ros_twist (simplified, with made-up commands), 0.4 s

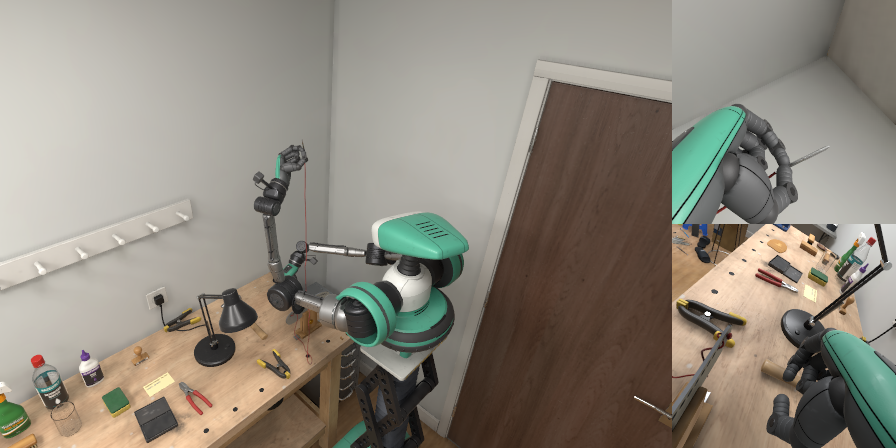R 527 82 175, -17 10 -98, 10 99 9, 6, tips 17 32 106, 18 63 108, 6 44 74, -10 40 66, -22 39 60. L 365 119 906, -37 -81 45, -93 29 -24, 0, tips 17 -38 106, 19 -51 108, 6 -45 63, -10 -43 56, -22 -42 51. Base. Camera -566 968 1406, 58 -62 -52, -72 -70 3

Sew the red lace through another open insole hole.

right_twist: {linear: {x: 0.000, y: 0.000, z: 0.000}, angular: {x: 0.00, y: 0.00, z: 0.00}}
right_gripper: {position: 0.007}
right_thumb: {thumb_x: 0.000, thumb_y: 0.000, thumb_z: 0.000}
right_index: {index_x: 0.000, index_y: 0.000, index_z: 0.000}
right_middle: {middle_x: 0.000, middle_y: 0.000, middle_z: 0.000}
right_ring: {ring_x: 0.000, ring_y: 0.000, ring_z: 0.000}
right_little: {little_x: 0.000, little_y: 0.000, little_z: 0.000}
left_twist: {linear: {x: 0.026, y: -0.079, z: -0.220}, angular: {x: 0.18, y: 0.39, z: -0.06}}
left_gripper: {position: 0.000}
left_thumb: {thumb_x: 0.000, thumb_y: 0.000, thumb_z: 0.000}
left_index: {index_x: 0.000, index_y: 0.000, index_z: 0.000}
left_middle: {middle_x: 0.000, middle_y: 0.000, middle_z: 0.000}
left_ring: {ring_x: 0.000, ring_y: 0.000, ring_z: 0.000}
left_little: {little_x: 0.000, little_y: 0.000, little_z: 0.000}
cmd_vel: {linear: {x: 0.000, y: 0.000}, angular: {z: 0.000}}
